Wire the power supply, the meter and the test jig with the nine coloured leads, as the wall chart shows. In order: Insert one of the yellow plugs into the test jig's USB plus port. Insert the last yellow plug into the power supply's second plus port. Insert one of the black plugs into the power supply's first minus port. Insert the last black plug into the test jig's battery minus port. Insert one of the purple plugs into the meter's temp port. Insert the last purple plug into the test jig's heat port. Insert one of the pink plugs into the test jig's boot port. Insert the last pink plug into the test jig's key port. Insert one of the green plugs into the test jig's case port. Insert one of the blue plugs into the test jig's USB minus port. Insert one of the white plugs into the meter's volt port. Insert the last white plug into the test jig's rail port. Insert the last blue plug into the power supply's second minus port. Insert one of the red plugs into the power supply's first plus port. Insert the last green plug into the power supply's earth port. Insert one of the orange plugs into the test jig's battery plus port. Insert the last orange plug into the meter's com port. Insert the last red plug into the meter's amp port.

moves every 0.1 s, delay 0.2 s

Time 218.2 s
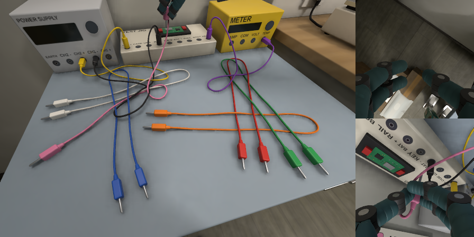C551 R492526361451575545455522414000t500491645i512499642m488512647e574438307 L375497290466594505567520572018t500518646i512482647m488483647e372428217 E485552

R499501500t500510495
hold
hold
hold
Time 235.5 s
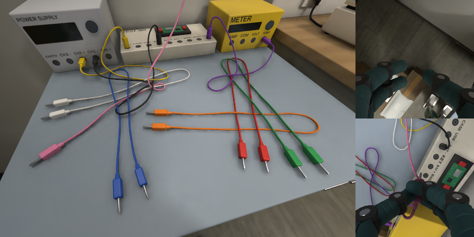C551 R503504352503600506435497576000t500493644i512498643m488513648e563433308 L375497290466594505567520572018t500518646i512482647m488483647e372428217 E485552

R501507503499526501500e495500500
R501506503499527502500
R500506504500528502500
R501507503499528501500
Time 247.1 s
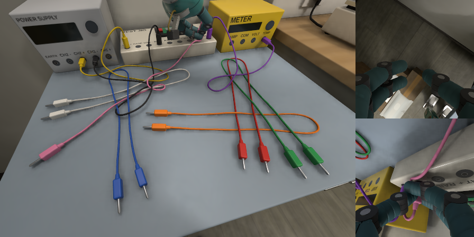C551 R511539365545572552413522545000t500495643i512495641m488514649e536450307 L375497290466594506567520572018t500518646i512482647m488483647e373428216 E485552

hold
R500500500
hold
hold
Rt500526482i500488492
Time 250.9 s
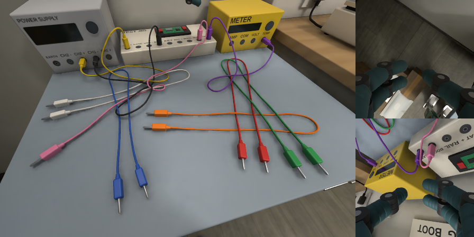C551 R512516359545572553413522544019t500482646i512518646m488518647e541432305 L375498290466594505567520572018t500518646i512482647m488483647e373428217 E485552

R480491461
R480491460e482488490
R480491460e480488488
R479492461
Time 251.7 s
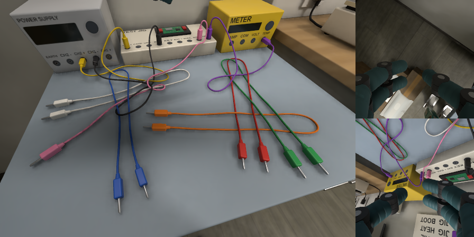C551 R495508325546572552413523544019t500482646i512518646m488518647e530422297 L375498290466594505567520572018t500518646i512482647m488483647e373428217 E485552

R496498492
hold
hold
hold
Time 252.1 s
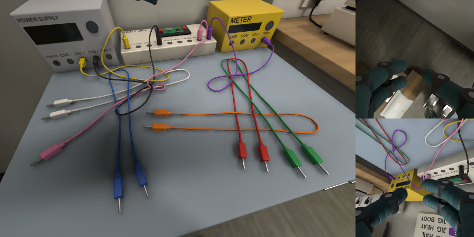C551 R491506317546572552413523545019t500482646i512518646m488518647e525420294 L375498290466594505567520572018t500518646i512482647m488483647e373428217 E485552

hold
R498501500501500501500
R494503501501499504500
R487505502501498507500e499499499
R480506504501497511500e499500499
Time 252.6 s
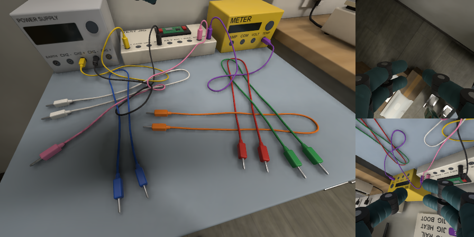C551 R491506317545572553413521545019t500482646i512518646m488518647e525420294 L375498290466594505567520572018t500518646i512482647m488483647e373428217 E485552

R472507504501495515500e500501500
R464508503501494518500e501502502
R457508502500493521500e500503502
R450505500500492525500e501503502
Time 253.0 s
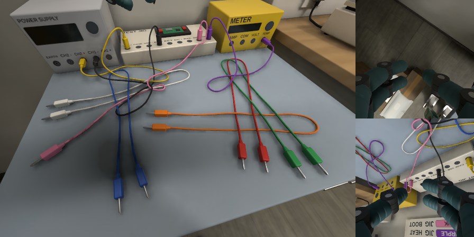C551 R480509318528578556408505540019t500482646i512518646m488518647e525421293 L375498290466594506567520572018t500518646i512482647m488483647e373428217 E485552

R444500496499491527500e502501501
R439497490496489529500e502503502
R436493484494487530500e502503503
R435487478493485531500e503503503
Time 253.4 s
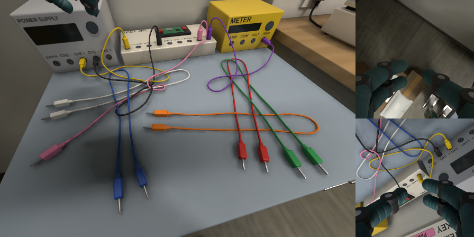C551 R457511317492583556408472529019t500482646i512518646m488518647e524422294 L375498290466594505567520572018t500518646i512482647m488483647e373428217 E485552

R437482470490483530500e503504504
R440475462488481529500e503504503
R448473457486480527500e503505504
R464482466484484523500e504505504
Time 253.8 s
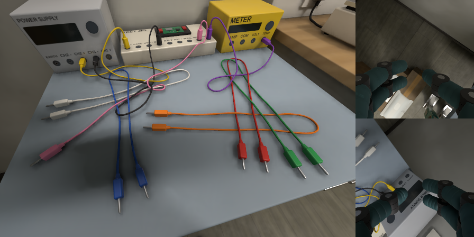C551 R429505306447575538423438516019t500482646i512518646m488518647e525423295 L375498290466594505567520572018t500518646i512482647m488483647e373428217 E485552

R482497481481489516500e505506506
R494505489480491510500e505506506
R502509490480491506500e505507506
R509511488480491502500e505505504
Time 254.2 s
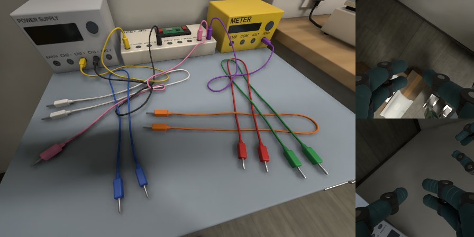C551 R415499293422562507440422520019t500482646i512518646m488518647e525425296 L375498290466594505567520572018t500518646i512482647m488483647e373428217 E485552

R516514487480491498500e504504504
R521516487481491494500e504505504
R524517489482491492500e503505503
R527516491484492490500e503503502
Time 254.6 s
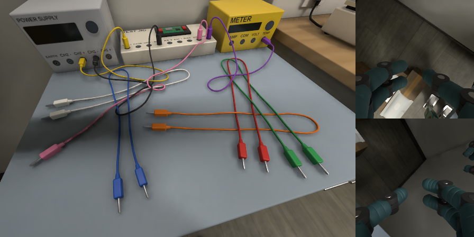C551 R420504287422559479438430534019t500482646i512518646m488518647e527427298 L375498290466594505567520572018t500518646i512482647m488483647e373428217 E485552

R529516491486493488500e502503502
R528514493488494488500e502502502
R526512495490495488500e501502501
R523511496492496489500e500502501
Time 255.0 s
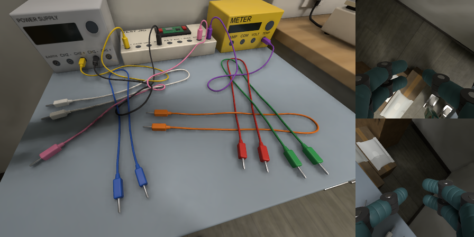C551 R432511282435563457424449540019t500482646i512518646m488518647e529429300 L375498290466594505567520572018t500518646i512482647m488483647e373428217 E485552

R520507498493496491500e500501500
R515506498495497493500e500502501
R509504499497499496500
R504502499499500498500
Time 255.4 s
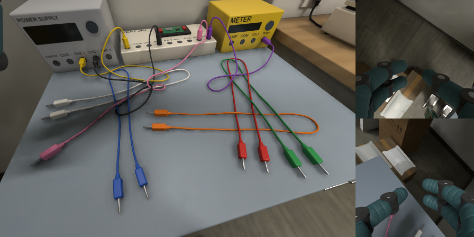C551 R442515281448566446415465540019t500482646i512518646m488518647e530430300 L375498290466594505567520572018t500518646i512482647m488483647e373428217 E485552

R501500500
hold
hold
R500502500
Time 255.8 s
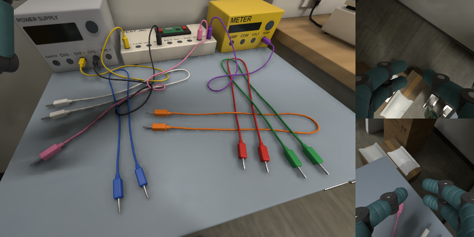C551 R444516281450567445414468540019t500482646i512518646m488518647e530430300 L375498290466594505567520572018t500518646i512482647m488483647e373428217 E485552

R501509500499499501500
R502519499497498502500
R503533499496498503500
R504543499496498504500
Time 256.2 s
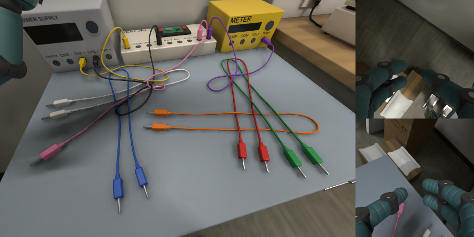C551 R444519281450566444414468540019t500482646i512518646m488518647e530431301 L375498290466594505567520572018t500518646i512482647m488483647e373428217 E485552

R504545499496498503500
R503541499497498503500
R501531499
R500521499
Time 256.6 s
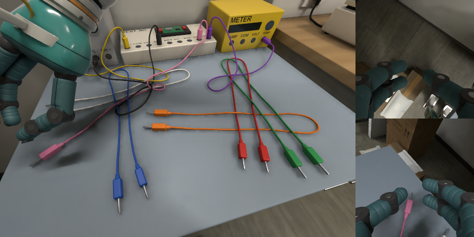C551 R445536280449560438414467539019t500482646i512518646m488518647e530449305 L375498290466594505567520572018t500518646i512482647m488483647e373428217 E485552

R500510500
hold
R500501500
hold
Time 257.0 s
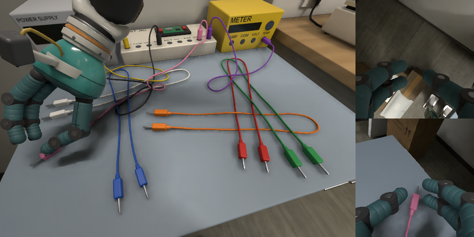C551 R445543280448559438414466539019t500482646i512518646m488518647e529458305 L375497290466594505567520572018t500518646i512482647m488483647e373428217 E485552

hold
R499502501
R498504502
R498505502
R498505502
R498505502
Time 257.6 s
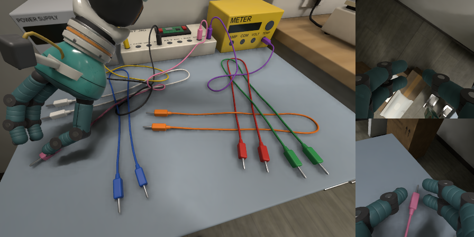C551 R445544280448559438414466539019t500482646i512518646m488518647e529459305 L375498290466594505567520572018t500518646i512482647m488483647e373428217 E485552

R498505502
R499505502
R499505501
R500505501
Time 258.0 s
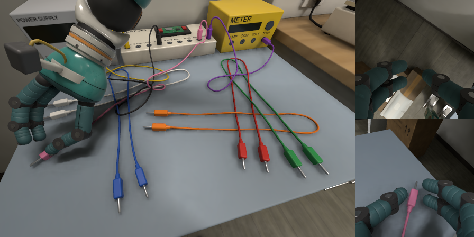C551 R444546281448559438414466539019t500482646i512518646m488518647e528461304 L375498290466594505567520572018t500518646i512482647m488483647e373428217 E485552

R500506500
R500506500
R500505500
R500505500
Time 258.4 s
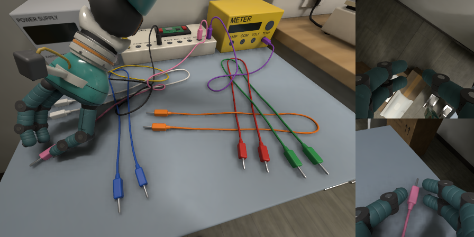C551 R444549282448559438414466539019t500482646i512518646m488518647e527464304 L375498290466594505567520572018t500518646i512482647m488483647e373428217 E485552

R500505500
R500505500
R500506500t500499500
R500500500
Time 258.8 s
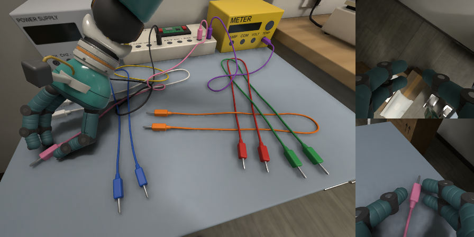C551 R444551282448559438414466539018t500482646i512518646m488518647e527465303 L375498290466594505567520572018t500518646i512482647m488483647e373428217 E485552

hold
Rt500497501
hold
hold
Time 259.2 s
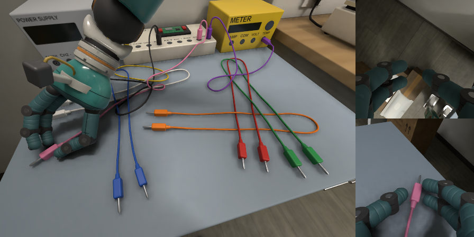C551 R444551281448559438414466539018t500483645i512518646m488518647e527465303 L375498290466594505567520572018t500518646i512482647m488483647e373428217 E485552

hold
R500501500t500504500i500495500m500495500
R500502500
R500503500t500504500m500495500
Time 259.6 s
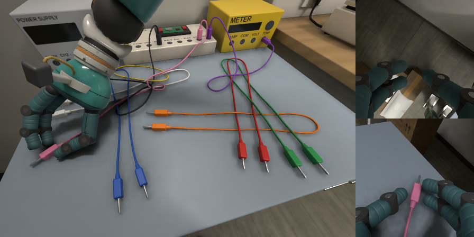C551 R444551282448559438414466539018t500482645i512517646m488518647e527465303 L375498290466594505567520572018t500518646i512482647m488483647e373428217 E485552

R499503500t500504500i500495500m500495500
Rt500504501i500495500m500495500
Rt500498501i500495500m500499500
R500502500i500495500
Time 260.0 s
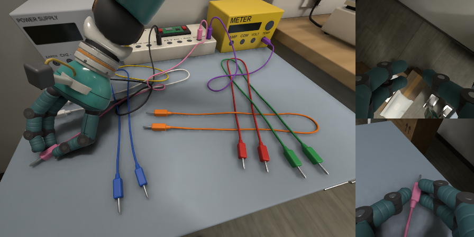C551 R444551282448559438414466539007t500488645i512512647m488512647e527466303 L375498290466594505567520572018t500518646i512482647m488483647e372428217 E485552

Ri500495500
Rt500507498i500496498m500494498
R500501500t500519491i500488493m500484493
R500498500t500529483i500481488m500475488
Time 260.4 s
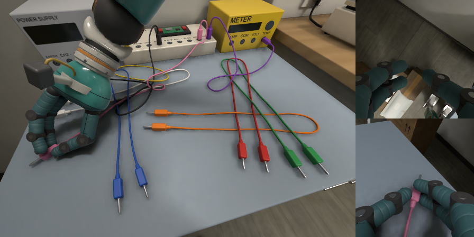C551 R444551282448559438415466539004t500488645i512506647m488512647e527466303 L375498290466594505567520572018t500518646i512482647m488483647e373428217 E485552

R500494500t500529481i500481489m500472485
R500489500t500524485i500486492
R500487500t500518490i500492496m500475488
R500486501t500512495i500497499m500479491
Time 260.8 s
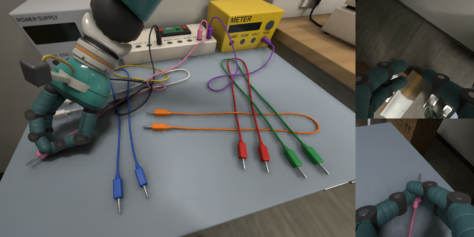C551 R444550281448559438414466539000t500494643i512498642m488513647e527465303 L375498290466594505567520572018t500518646i512482647m488483647e373428217 E485552

R500486501t500508497i500499500m500482493
R499488500t500509496
R499492499499500500500
R500495500
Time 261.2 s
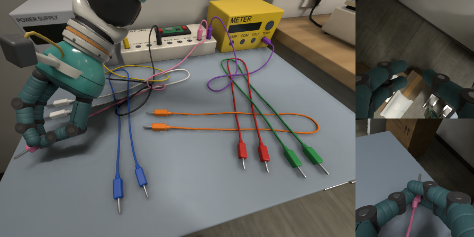C551 R444544282448559438414466539000t500492644i512499643m488513647e528460304 L375498290466594505567520572018t500518646i512482647m488483647e373428217 E485552

hold
hold
hold
R505492500503498502500
R513484500507496505500
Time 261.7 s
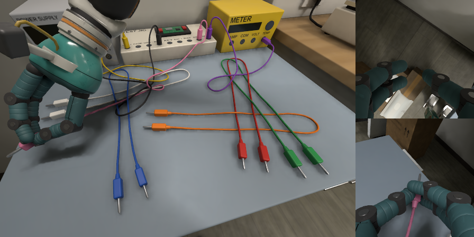C551 R444542282448559438414466539000t500492644i512499643m488513648e528458304 L375498290466594505567520572018t500518646i512482647m488483647e373428217 E485552

R530478500511493508500
R546476500514491509500
R555474501516489511500t500512494i500496498m500481491
R557476502517488511500t500515492i500494496m500479489
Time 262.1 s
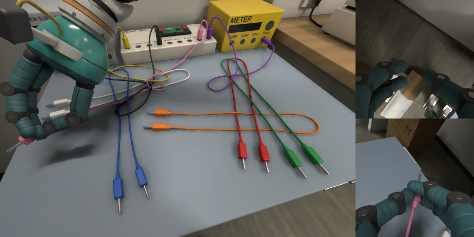C551 R450537282448561440415457531000t500492644i512499643m488513648e536451307 L375498290466594505567520572018t500518646i512482647m488483647e373428217 E485552

R556478506519486512500t500518490i500492495m500476488
R552480510521484512500t500521488i500490494m500474486
R546484516523482513500t500524486i500488493m500472484
R539489522526480514500t500526483i500486491m500469482
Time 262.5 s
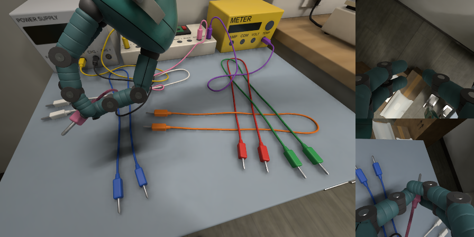C551 R474526284446567448421438503000t500493644i512498642m488512647e560436308 L375498290466594505567520572018t500518646i512482647m488483647e373428217 E485552

R531494526528478513500i500487492
R525497529529477512500t500521488i500490495m500472485
R521499532530476512500t500515493i500495498m500476488
R519500534530476511500t500509496i500499500m500480491
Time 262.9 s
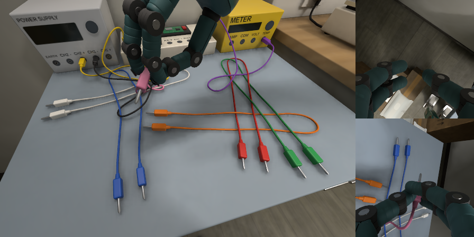C551 R491521293445573460441432457000t500494643i512497641m488512647e579429304 L375498290466594505567520572018t500518646i512482647m488483647e372428217 E485552

R516501536529476509500t500511495i500498499
R512501540529477508500t500515492i500495497m500477489
R506501547527478506500t500512494i500497498m500480490
R501502553524480505500t500516492i500495497m500477489
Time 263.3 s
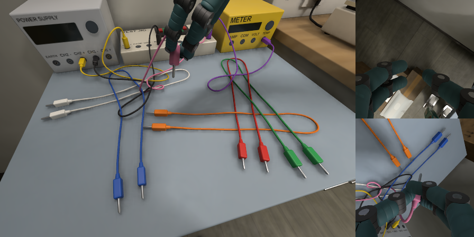C551 R499521307444579474474453416000t500492644i512498643m488512647e588431302 L375498290466594505567520572018t500518646i512482647m488483647e372428217 E485552

R495503558522482504500t500515493m500478489
R491504560520484503500t500515492
R487503561518485502500t500518490i500493496m500475487
R486505561517486501500t500521488i500490494m500472485
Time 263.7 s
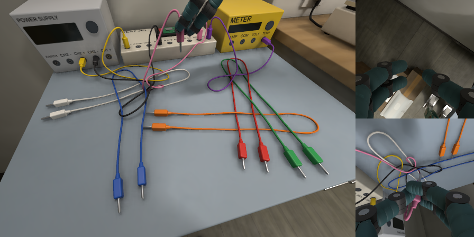C551 R500522330444582486505487401000t500492644i512498642m488512647e589438304 L375498290466594505567520572018t500518646i512482647m488483647e373428217 E485552

R486507555515488501500t500524486i500488493m500470483
R488510545514489501500t500526483i500487491m500468481
R492514528510492500500i500487492
R496516513506496500500t500526484m500467481
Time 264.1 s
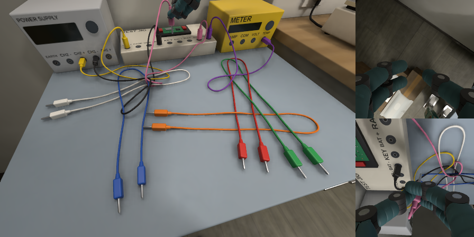C551 R494524355444583494526511404000t500493644i512496642m488512647e577449309 L375498290466594505567520572018t500518646i512482647m488483647e373428217 E485552

R499511504t500523486i500489493m500469482
R500504501502500500500t500518490i500493496m500473485
Rt500512495i500497499m500477489
Rt500509497i500500501m500480490
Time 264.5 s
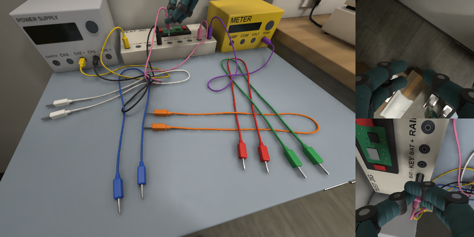C551 R492529363444583498534520408000t500493644i512496641m488512647e571456310 L375498290466594505567520572018t500518646i512482647m488483647e373428217 E485552

hold
Rt500511495i500499499
hold
hold
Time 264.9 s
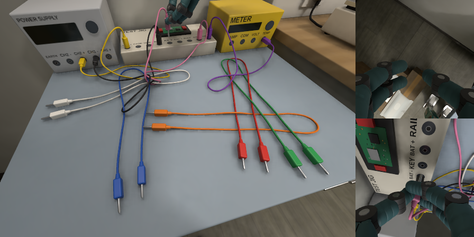C551 R492529363444583499534521408000t500491645i512497643m488512647e571456310 L375498290466594505567520572018t500518646i512482647m488483647e373428217 E485552

hold
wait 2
R501502499502500501500
R503504499504500503500
R504505499505500504500e511499498
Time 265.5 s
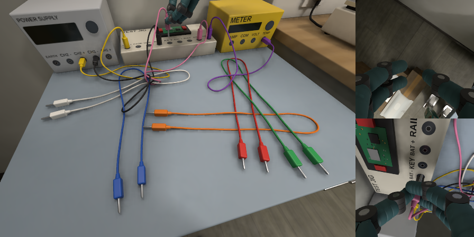C551 R492529363444583499533521408000t500491645i512497642m488512647e571456310 L375498290466594505567520572018t500518646i512482647m488483647e373428217 E485552

R502504500e506499499
R500504500
R500506499
R500505500
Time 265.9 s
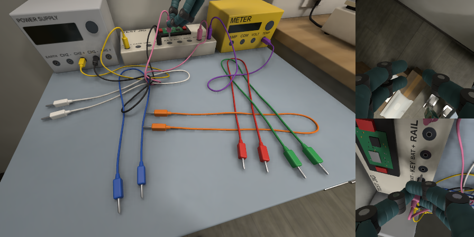C551 R493531363441580504532528410000t500491645i512497642m488512647e575456310 L375498290466594505567520572018t500518646i512482647m488483647e372428217 E485552

R500505500
R500505500
R500505500
R500505500
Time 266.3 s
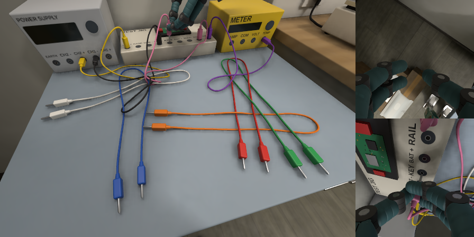C551 R493533363441580503532528410000t500491645i512497642m488512647e575457310 L375497290466594505567520572018t500518646i512482647m488483647e373428217 E485552

R500505500
R500505500
Rt500513494i500497499m500480491
Rt500517491i500495497m500478489
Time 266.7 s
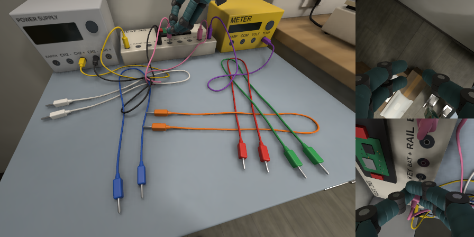C551 R493535363441580503532528410000t500491645i512497642m488512647e574459310 L375497290466594505567520572018t500518646i512482647m488483647e373428217 E485552

Rt500520489i500493495m500475487
Rt500523487i500491494m500473485
Rt500529480i500488492m500473486
R500505500t500530479i500487492m500472485
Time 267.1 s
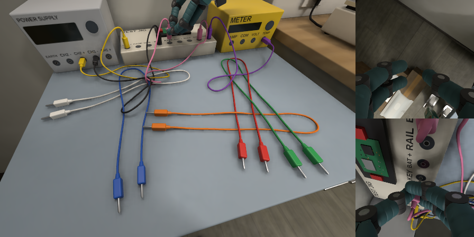C551 R493536363440580504532528410000t500492645i512496642m488511647e574459310 L375498290466594505567520572018t500518646i512482647m488483647e373428217 E485552

R500508500t500529480m500471485
R501510500
R501509500
R501511499
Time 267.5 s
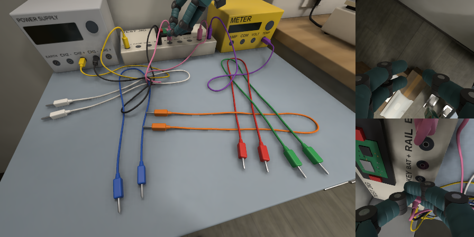C551 R493537363440580503532528410000t500494643i512495641m488513647e574460310 L375498290466594505567520572018t500518646i512482647m488483647e373428217 E485552

R501512499
R501512499
R501512499
R501513499
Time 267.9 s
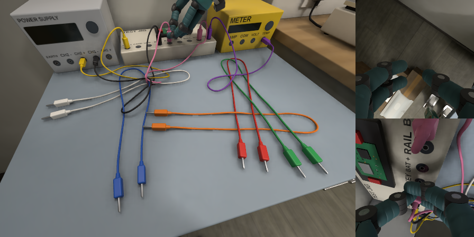C551 R493538363440580504532528410000t500494643i512495641m488513647e574461310 L375498290466594505567520572018t500518646i512482647m488483647e373428217 E485552

hold
hold
R501510499
hold
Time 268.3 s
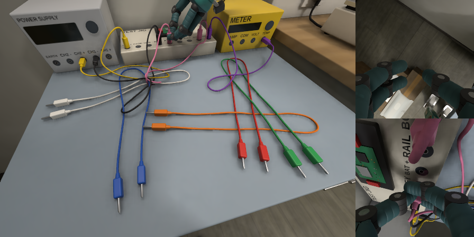C551 R493539363440580504532528410000t500494643i512495641m488513647e574462310 L375498290466594505567520572018t500518646i512482647m488483647e372428217 E485552

hold
R501503499
R501497498
R501497499
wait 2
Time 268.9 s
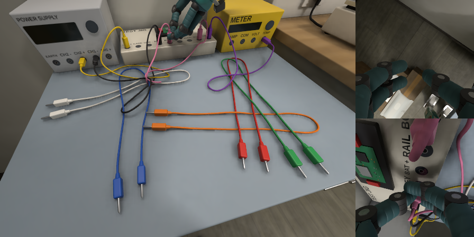C551 R493538363440580503532527409000t500494643i512495641m488513647e574461310 L375498290466594505567520572018t500518646i512482647m488483647e373428217 E485552

hold
R500500500
hold
hold
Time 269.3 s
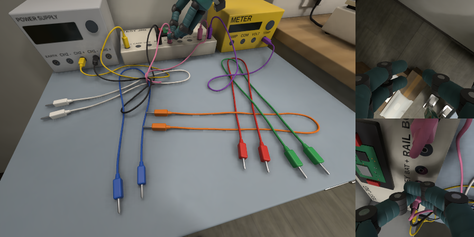C551 R493538363441580503532528409000t500494643i512495641m488513647e574461310 L375497290466594506567520572018t500518646i512482647m488483647e373428216 E485552

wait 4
Rt500527481
Rt500525483i500490493m500471485
R500500500t500512493i500496497m500485494
Rt500498500i500502500m500500501
Rt500496500i500504500m500501500
